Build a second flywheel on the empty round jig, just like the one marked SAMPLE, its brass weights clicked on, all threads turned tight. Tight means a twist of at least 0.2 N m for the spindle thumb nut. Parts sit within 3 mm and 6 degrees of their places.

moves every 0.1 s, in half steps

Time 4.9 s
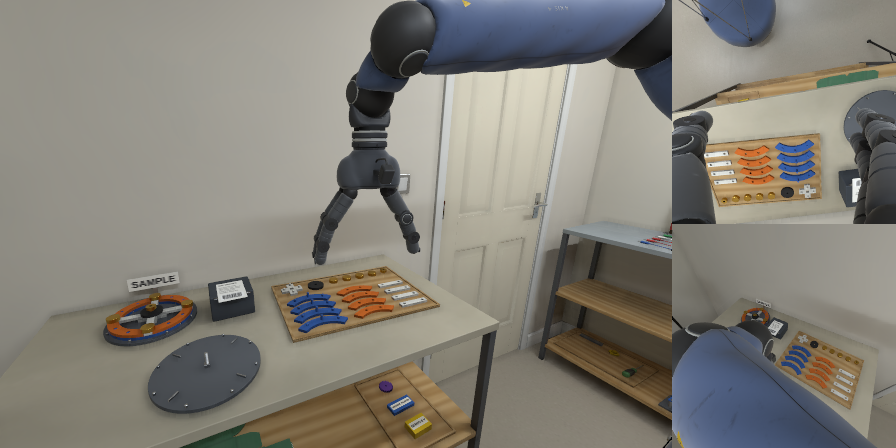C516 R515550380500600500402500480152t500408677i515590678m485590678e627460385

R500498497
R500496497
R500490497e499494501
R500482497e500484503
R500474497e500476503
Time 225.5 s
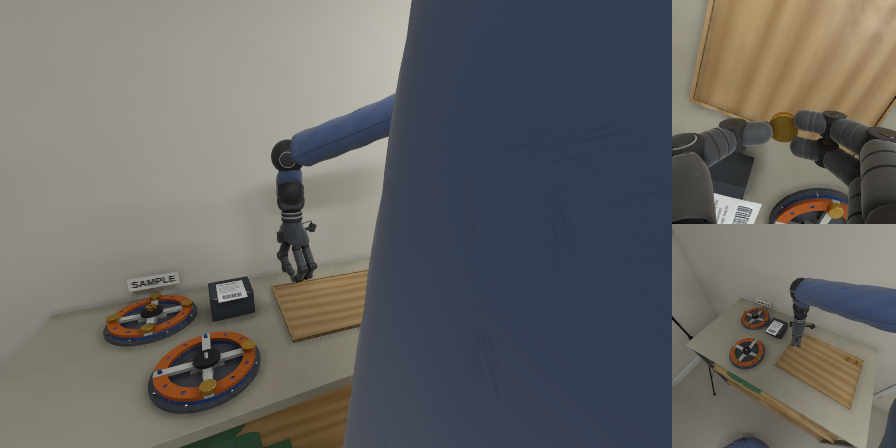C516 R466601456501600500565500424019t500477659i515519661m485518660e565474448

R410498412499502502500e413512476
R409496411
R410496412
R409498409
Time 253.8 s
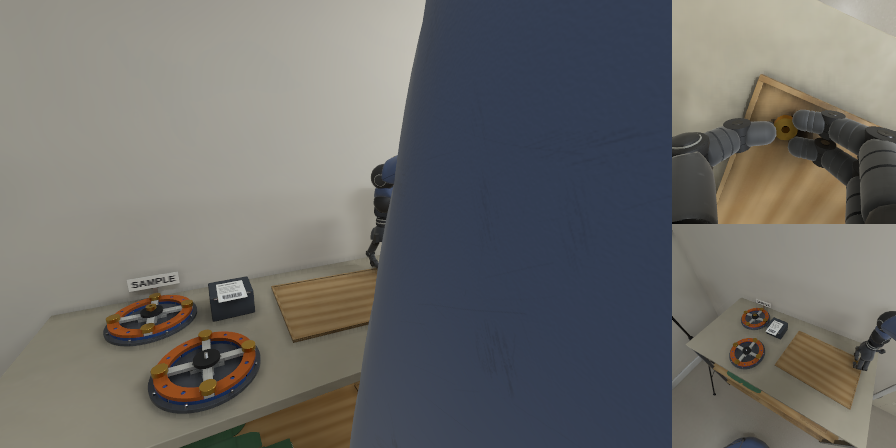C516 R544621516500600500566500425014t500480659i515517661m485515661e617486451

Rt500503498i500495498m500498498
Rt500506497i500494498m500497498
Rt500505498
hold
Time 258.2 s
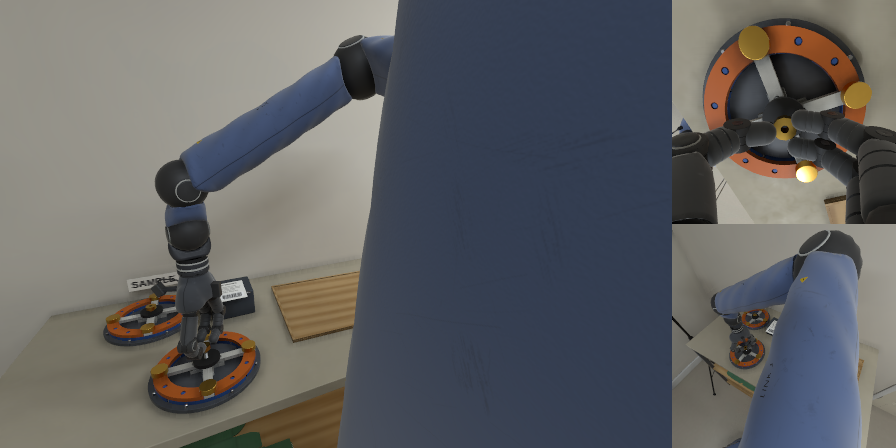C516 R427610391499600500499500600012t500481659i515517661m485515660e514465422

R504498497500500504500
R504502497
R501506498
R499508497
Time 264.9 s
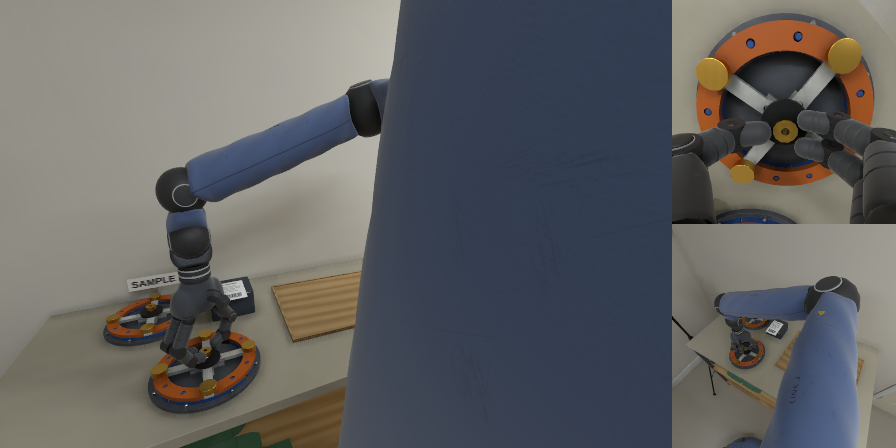C516 R427614391500600500457500410024t500476658i515522661m485522660e518484428

R499498497500402500500
R498498499500400500500e483460485
R499500497500398500500
R499496497500396500500e481456479
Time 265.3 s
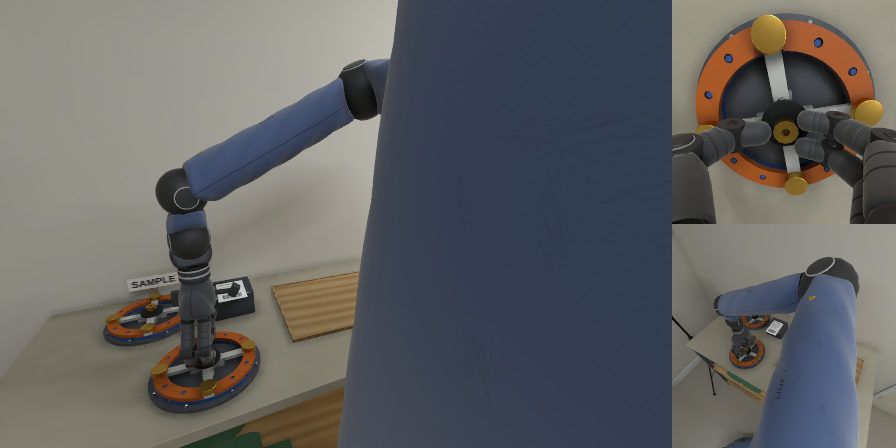C516 R427614391500600500530500405024t500476658i515522661m485522660e515474425

R500498496500396500500
R497498496500396500500e480458477
R497498496498396499500
R499498497500396500500e475458469
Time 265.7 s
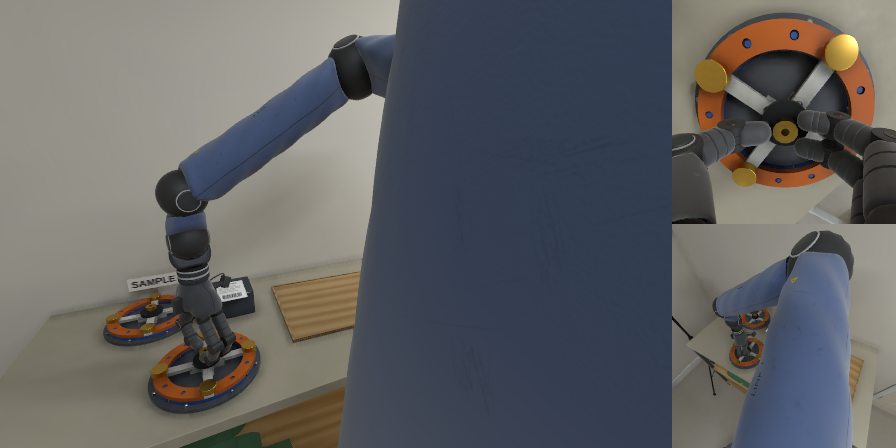C516 R427614391500600500589500453024t500476658i515522661m485522660e510465420

R499498497500396500500
R500498496500394500500
R500498496500394500500e475460465
R499498497500392500500
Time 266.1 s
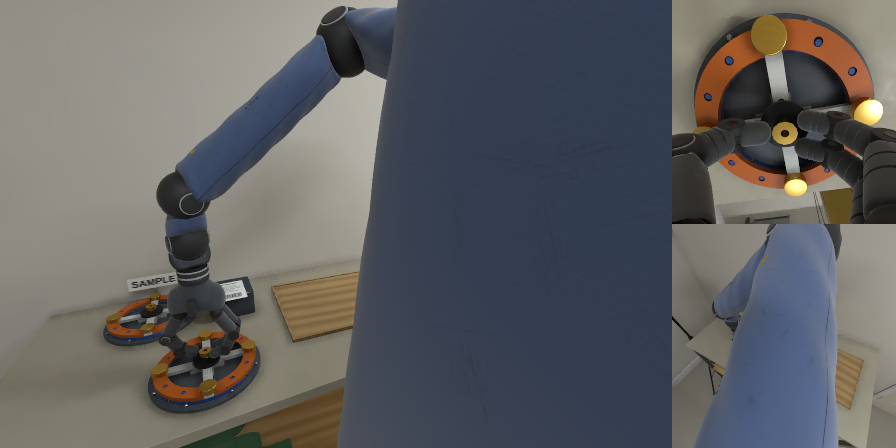C516 R427614391500600501595500530024t500476658i515522661m485522660e505455412

R499498497498390499500e473460457
R502498496498390499500
R502498496500390500500
R501498498499392502500e473466452
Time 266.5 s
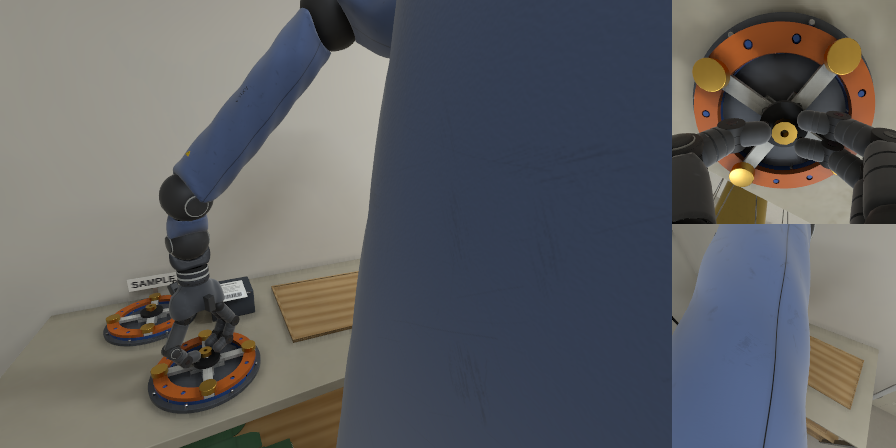C516 R427615391500600501543499590024t500476658i515522661m485522660e499445402

R501498498498394499500
R501498498500398500500e477482461
R501498498500400500500e489496486
R503498499500410500500e499504502
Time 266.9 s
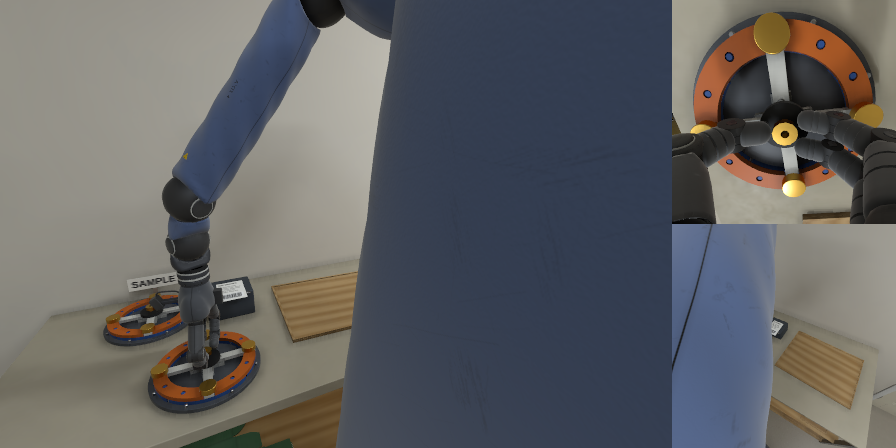C516 R427615390500600501467499595024t500476658i515522661m485522660e495440394

R503500499498446499500
R501500498500480500500
hold
hold
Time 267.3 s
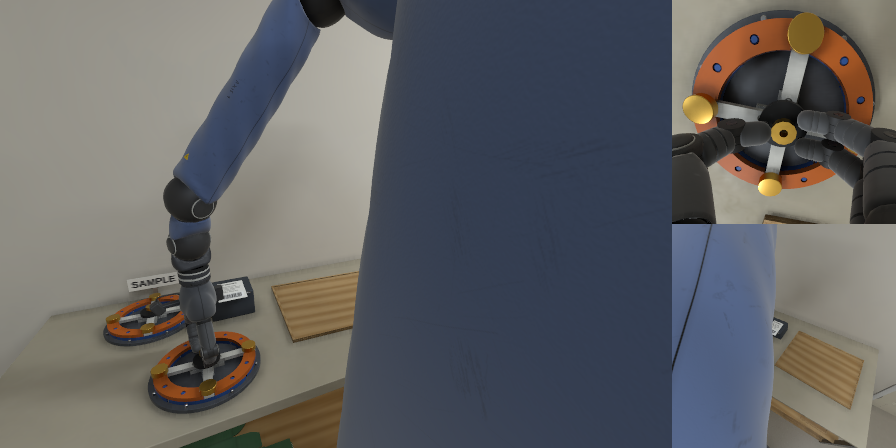C516 R427615391500600500445500584024t500476658i515522661m485522660e494440394

hold
hold
R503498499
hold
hold
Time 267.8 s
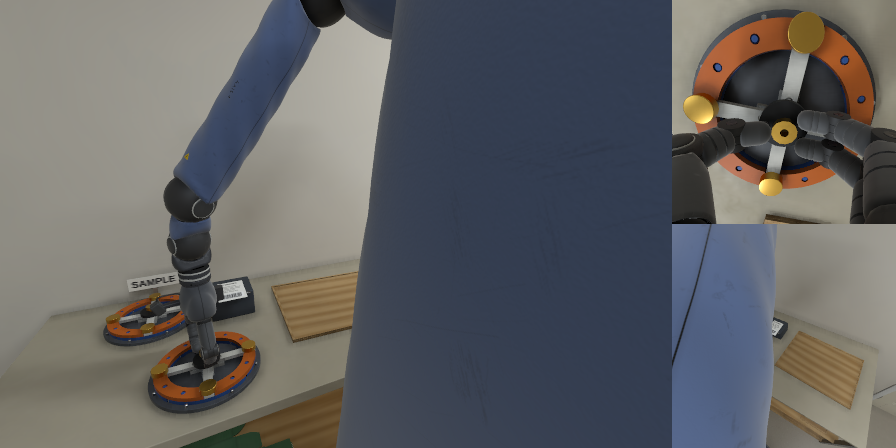C516 R428615391500600500445500584024t500476658i515522661m485522660e495440394

hold
R500498496500506500500t500506500i500494499m500495500e506518519
R500498496500512500500e513524531
R502500501500520500500t500505500m500495500e519532541
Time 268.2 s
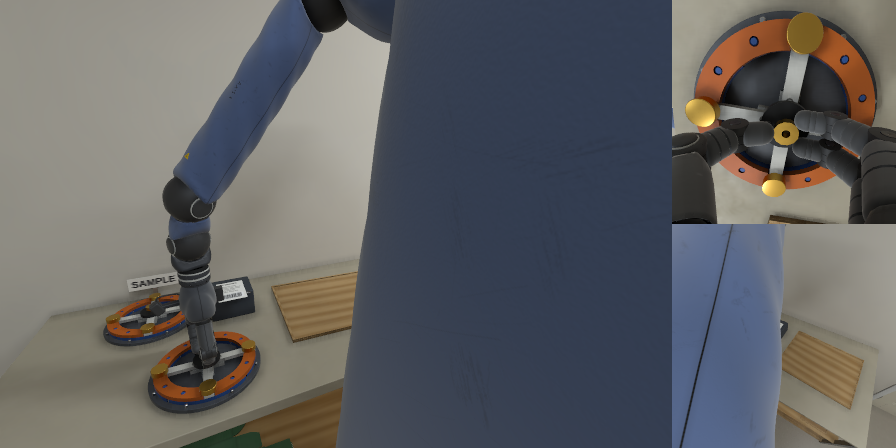C516 R428615390500600500449500586016t500479659i515518660m485519660e496441397

R500498500500528500500t500499500i500500501m500495500e526542551
R500498500500544500500i500501500m500495500e538562571
R499498497500560500500t500501498i500498499m500499499e549586585
R499500497500576500500t500508496i500494497m500496497e546592577
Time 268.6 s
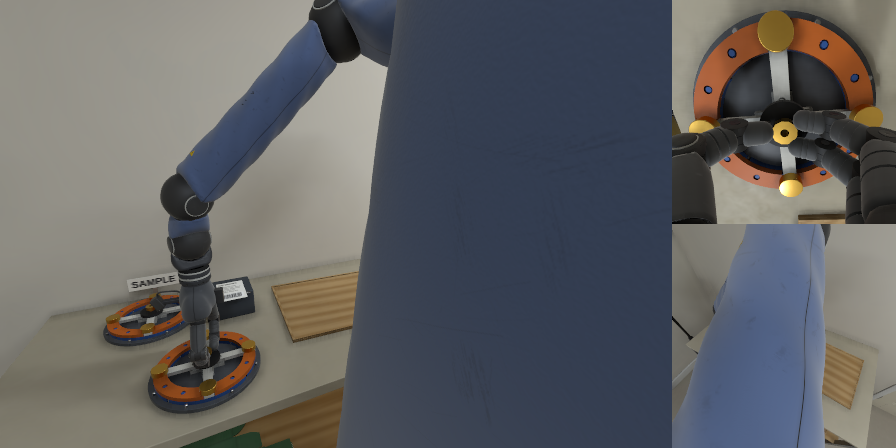C516 R428615390500600500478500598016t500478659i515518660m485516660e505453411

R501500498500586500500t500513493i500490495m500493495
R499498497503592499500t500513493i500490495m500492495
R499498497503592499500t500513493m500492496
R498498499500592500500t500513494
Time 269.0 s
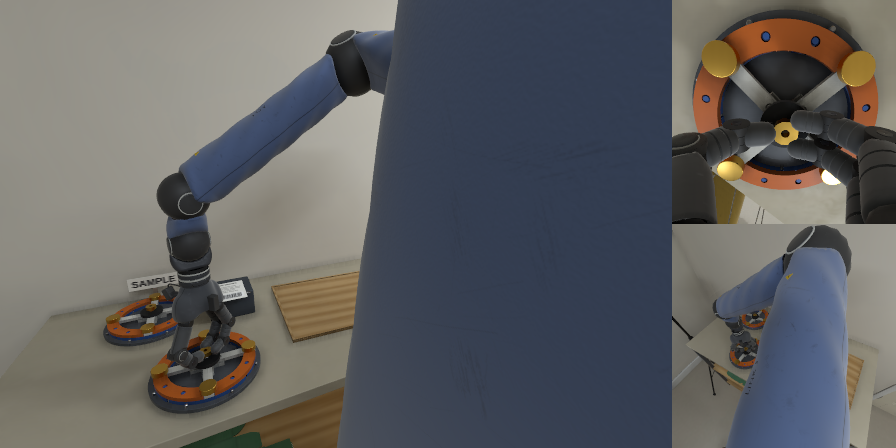C516 R427615390500600500543500590012t500480658i515516659m485514659e511465420

R500498500500594500500i500490496
R500498500500594500500
R500498500501592498500i500491496m500492496
R502498501501592498500e512542515
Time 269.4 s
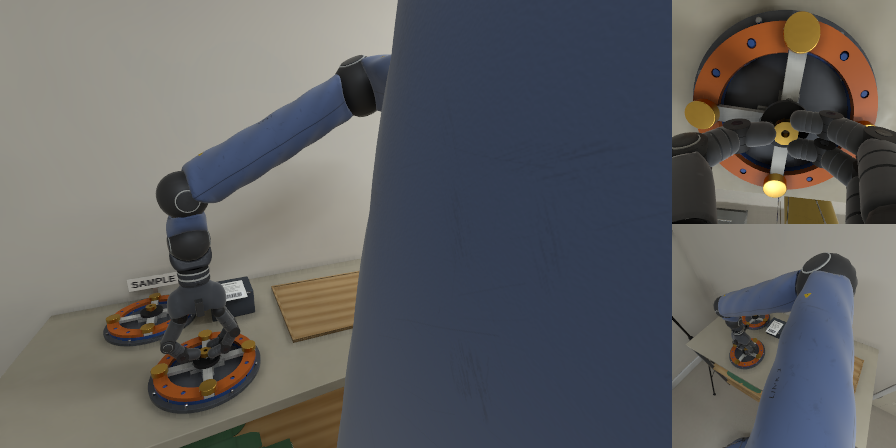C516 R427615391500600500591500542012t500481658i515515659m485514659e514475425

R502498501502592501500
R503498499502590501500
R503498499500586500500e504522505
R503498499500588500500
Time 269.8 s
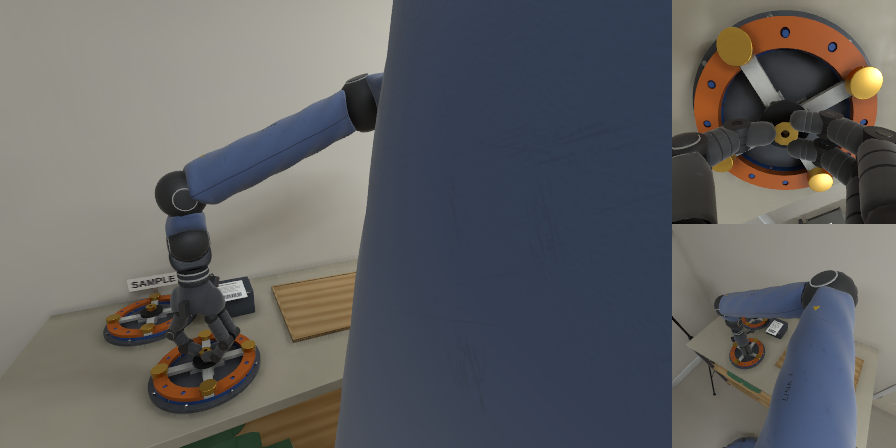C516 R427615391500600500597500476012t500481658i515515659m485514659e517482427

R503498499500590500500
R503498499500590500500e512538511
R503498499500592500500
R504498497500592500500
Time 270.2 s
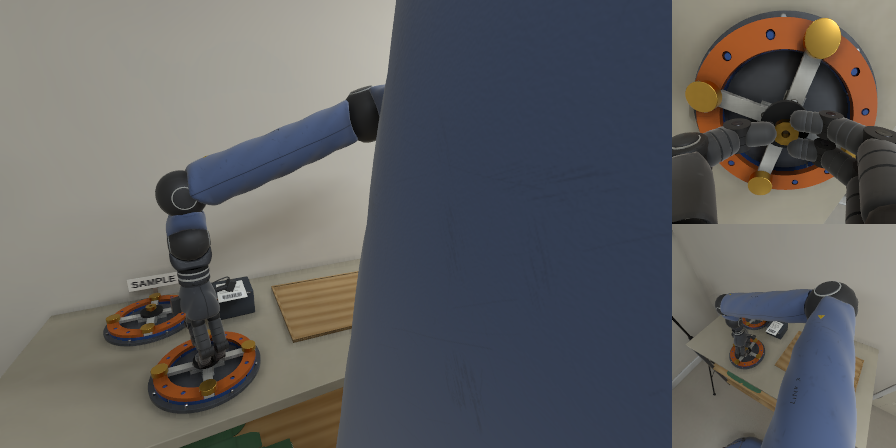C516 R427615391500600500560500420011t500481658i515515659m485515659e519489429

R504498497500592500500
R504498497501592498500e505536503
R505498496503592499500
R503498495502592501500
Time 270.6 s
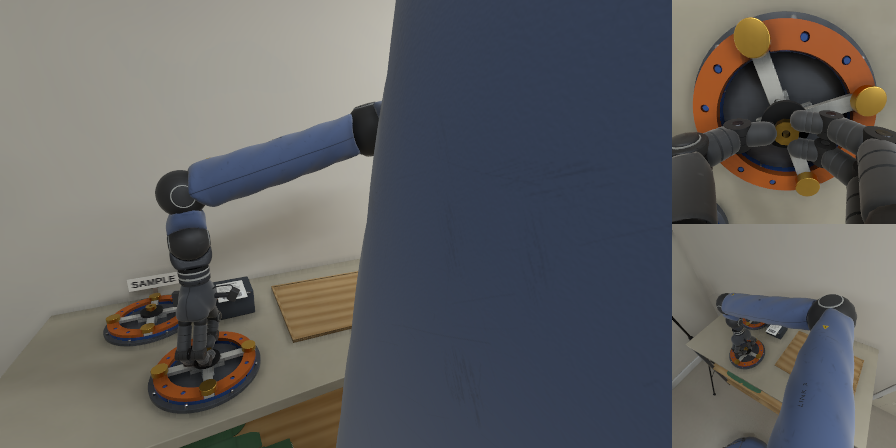C516 R427615391500600500496500400011t500481658i515515659m485515659e521497430

R503498495500592500500e512536504
R503498495500590500500
R503498495502588501500e504520500
R501498494502588501500e498494499
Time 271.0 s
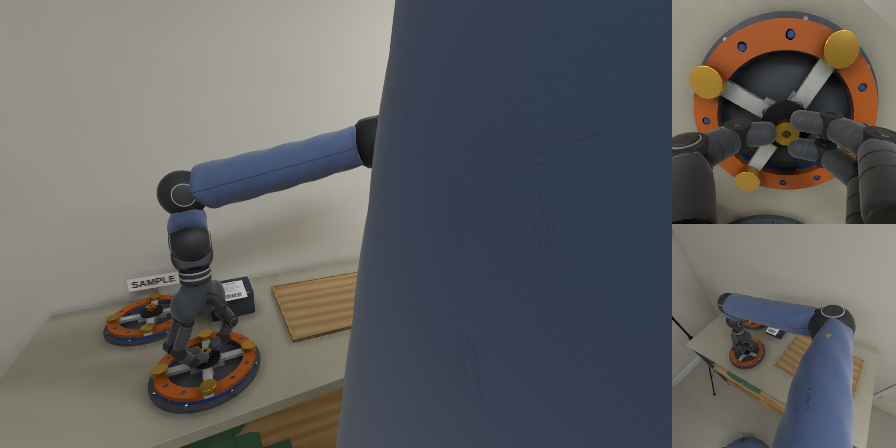C516 R428615391500600500434500425011t500482658i515516660m485515659e523503431

R501498494500588500500e498496499
R501498494500588500500
R501498494500588500500e498500499
R500498496502588501500e496492498
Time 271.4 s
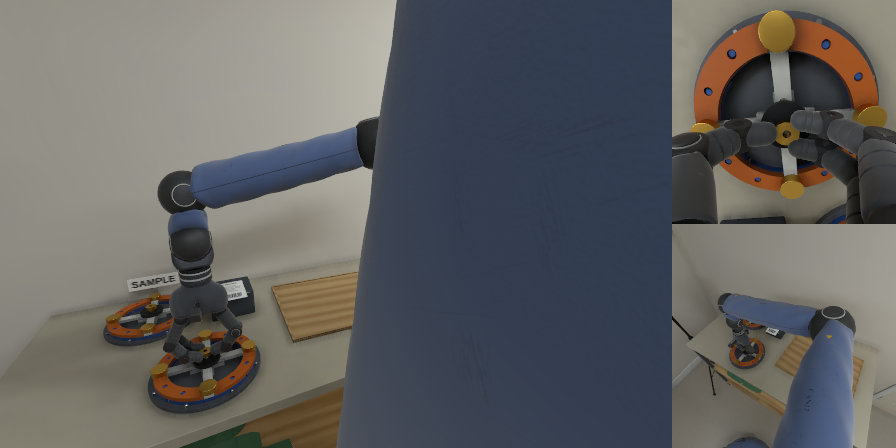C516 R428615391500600500402500481011t500482658i515516660m485515659e523502431

R498498495502590501500
R498498495500590500500e496502498
R500498496500590500500e492488498
R497498496500588500500
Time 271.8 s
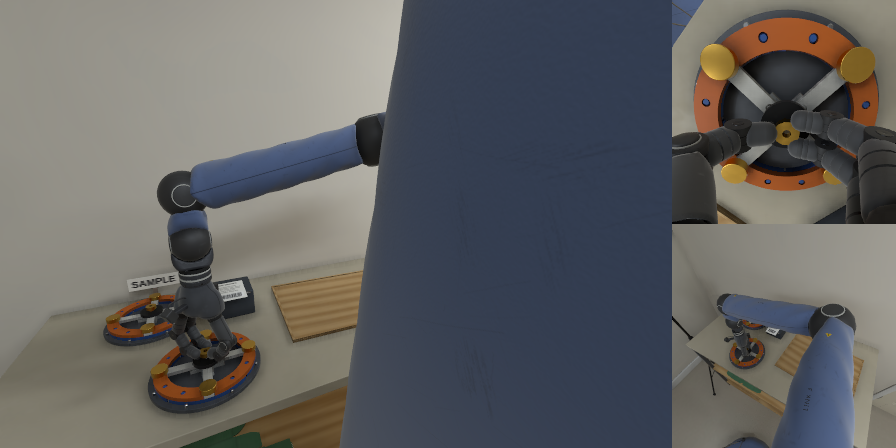C516 R428615391500600500412500547011t500482658i515516659m485515659e523501431

R497498496500584500500
R499498497500574500500e504540497
R499498497500544500500
hold
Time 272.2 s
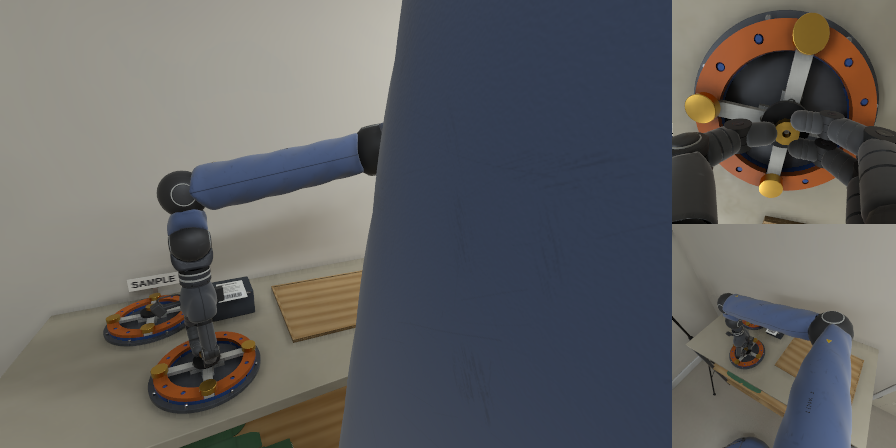C516 R428615391500600500445500584011t500482658i515516659m485515659e524507431

Re501512498
hold
hold
R499498497500496500500t500508496i500493497m500493497e492488498
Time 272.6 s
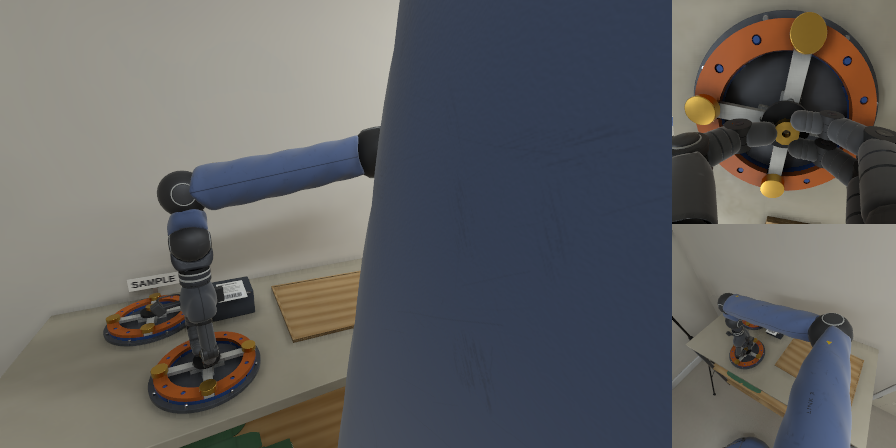C516 R428615391500600500446500584011t500482658i515516659m485515659e524509431

R499498497500490500500t500502499i500498499m500498499e494482499
R499498497500482500500t500499500i500501500m500501500e492482498
R501498498500470500500t500498500i500502500m500502500
R501498498500442500500t500497500i500503500m500504500
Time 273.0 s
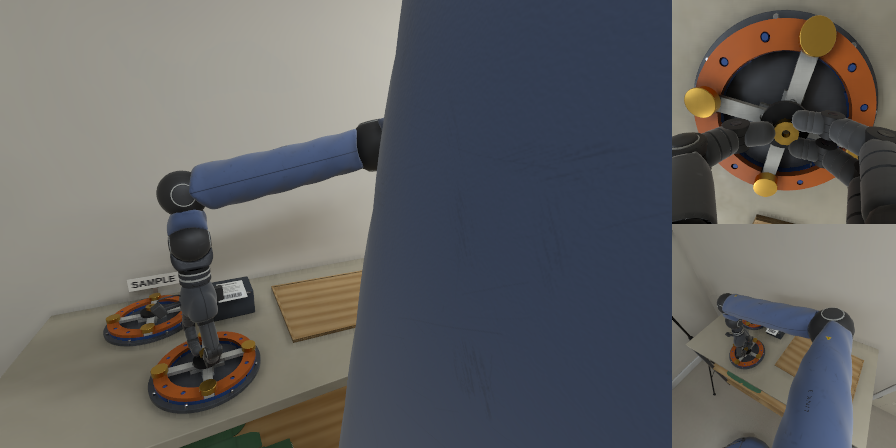C516 R428615391500600500435500576015t500479659i515518660m485516659e524504431

R501498498500416500500t500497500i500504500m500504500
R499498497500404500500t500497500m500504500e488468496
R499496497500400500500t500499500m500502500
R501496498500400500500i500501500m500501500
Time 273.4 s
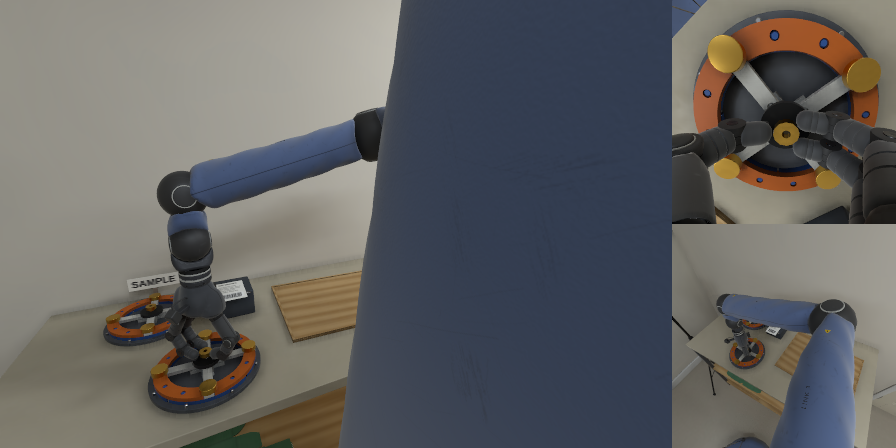C516 R428616391500600500402500518022t500476658i515521660m485521659e522498431

R500498500500400500500m500501500
R498498499500400500500e488464494
R498498499500400500500m500501501
R499496497500400500500
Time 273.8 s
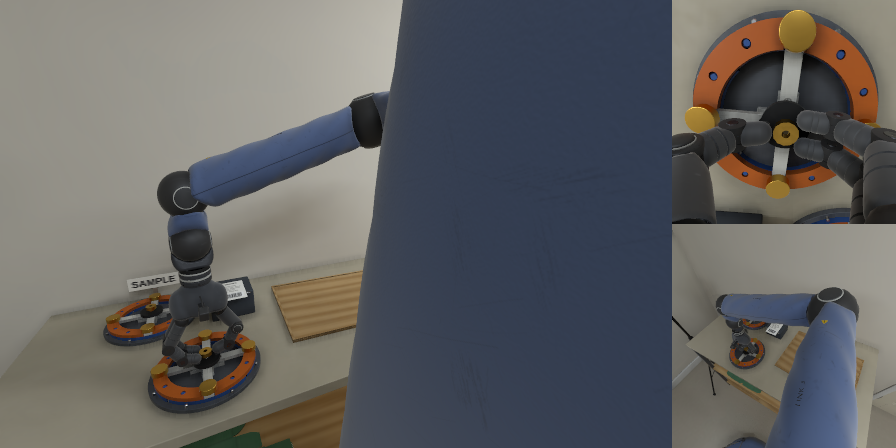C516 R428616391500600500416500446023t500476659i515522660m485522660e520490430

R499496497500402500500e484462487
R499498497500400500500
R498498499500400500500
R501500498500396500500e485460486
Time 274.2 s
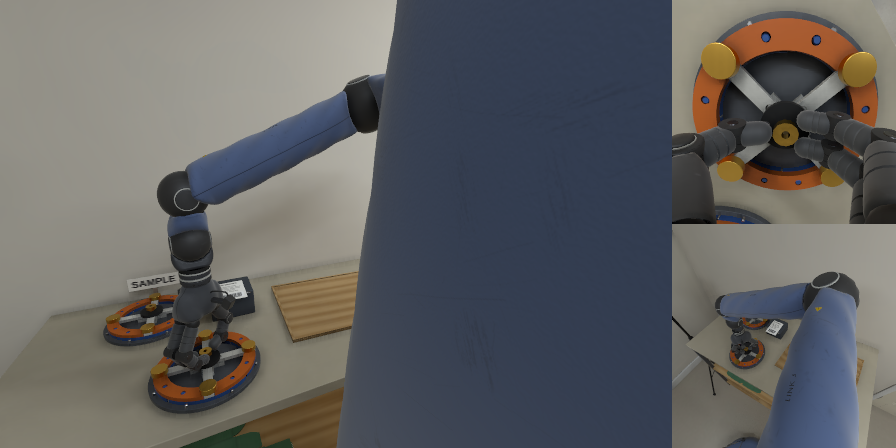C516 R428616391500600500474500403023t500476659i515522660m485522660e517482427

R498494499500396500500
R499494497500396500500
R497496496500396500500e480458478
R499498497500396500500
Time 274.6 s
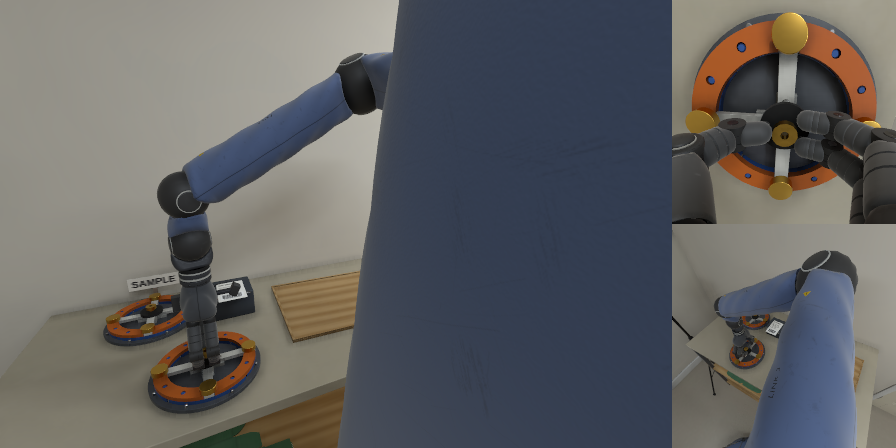C516 R427615391500600500550500413023t500476659i515522660m485522660e513471423

R499498497500396500500e476456472
R500496496500396500500
R499496497500396500500
R499498497500396500500e476458468
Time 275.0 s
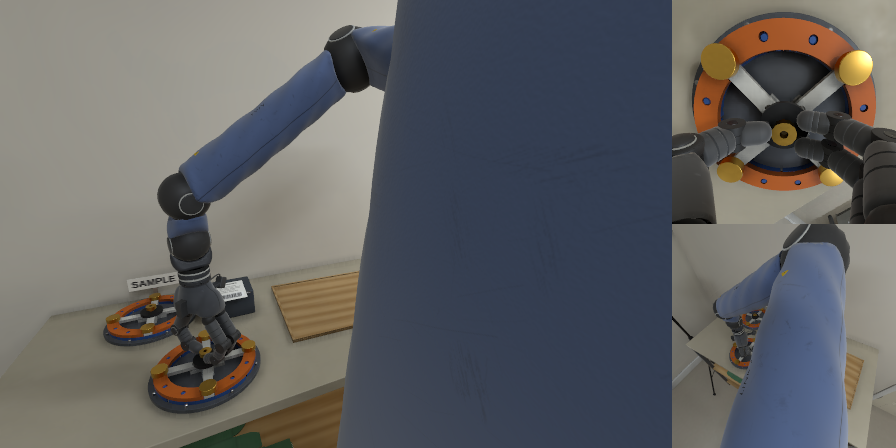C516 R427615391500600500596500473023t500476659i515522660m485522660e509461417

R499498497500394500500
R500496496500394500500
R500496496498392499500e473462460
R500496496498390499500
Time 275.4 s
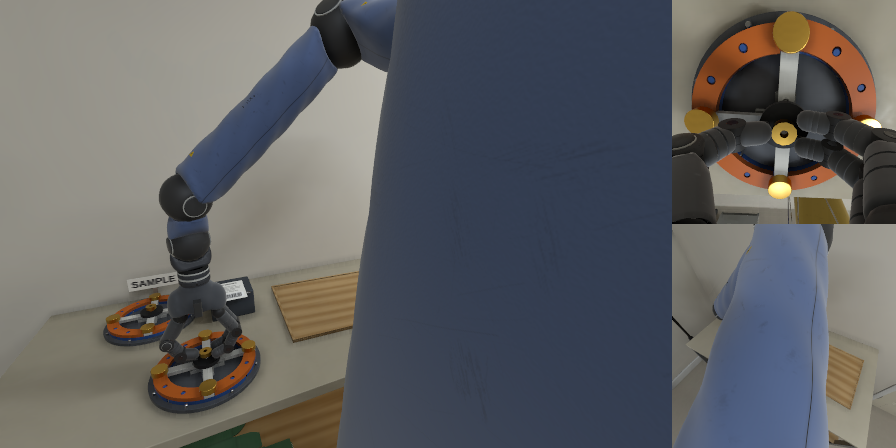C516 R427615391500600500586500551023t500476659i515522660m485522660e503451409

R501498498500392500500
R501498498500390500500e471464451
R502496496500394500500
R501496498500400500500
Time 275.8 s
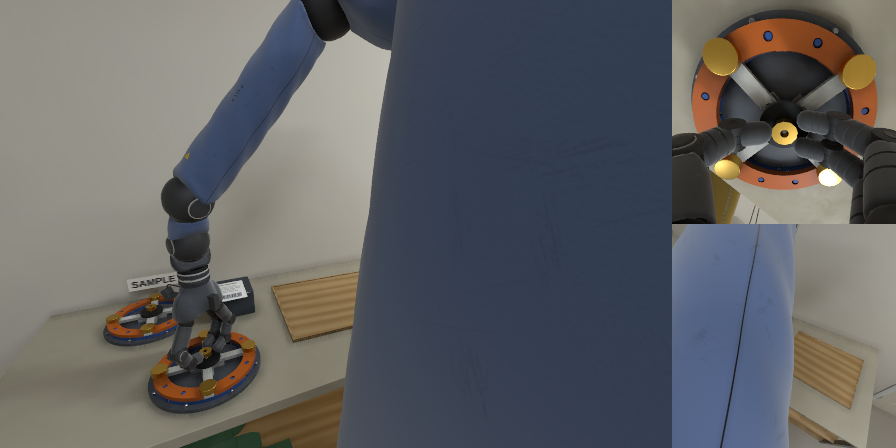C516 R428615390500600500522499597023t500476659i515522660m485522660e496442398

R501498498500404500500e484490474
R501496498498404499500e496502495
R503498499498410499500e502506505
R502498501499442502500
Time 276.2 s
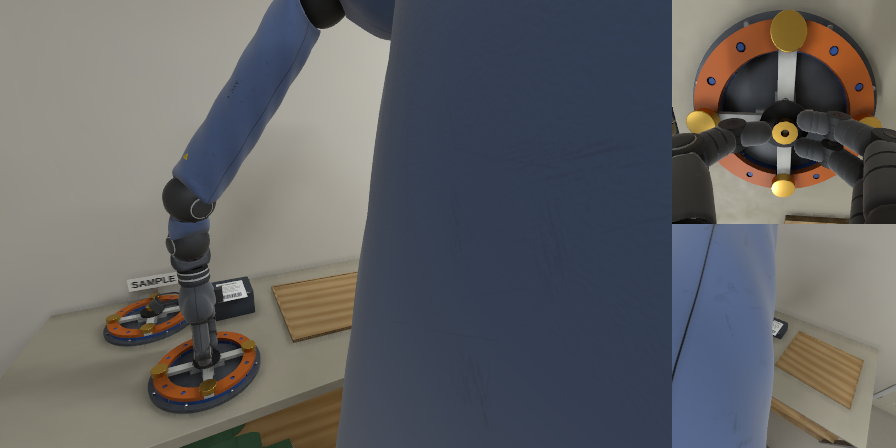C516 R428615390500600500454500589023t500476659i515522660m485522660e495440394

R501498498500478500500
hold
R500498496
Rt500504500i500497500m500496500
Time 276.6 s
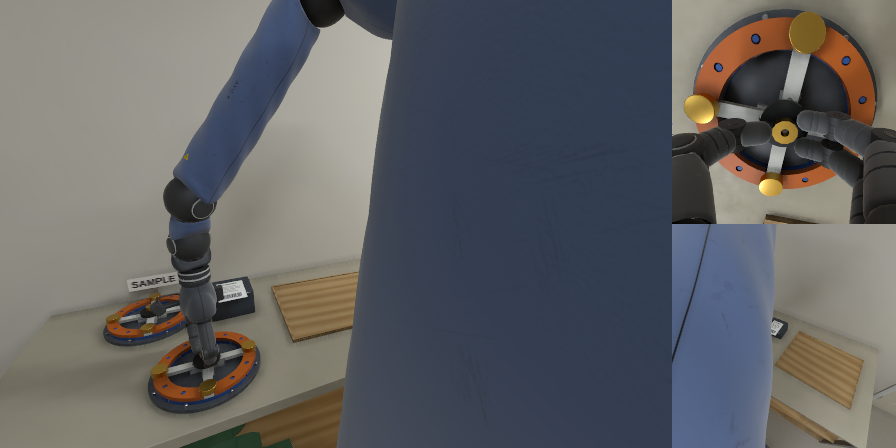C516 R428615391500600500445500584023t500476659i515522660m485522660e494440394

R501498498500506500500t500505500i500495500m500495500e508514520
R501498498500512500500t500505500m500495500e514520530
R500498500500520500500t500499500i500495500m500495500e520528540
R498498499502526501500i500501500m500495500e525538548
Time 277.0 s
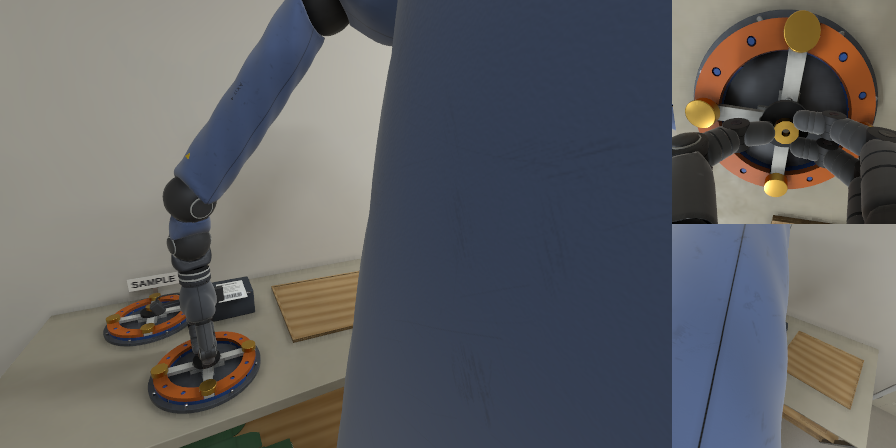C516 R428615390500600500452500588016t500479659i515518660m485517661e497443399

R499498497502542501500t500502498i500499499m500499499e538560571
R500498496500558500500t500508496i500495497m500496497e549584585
R501500498500574500500t500513494i500491496m500492495e546588577
R501498498500586500500t500513493i500490495m500490494
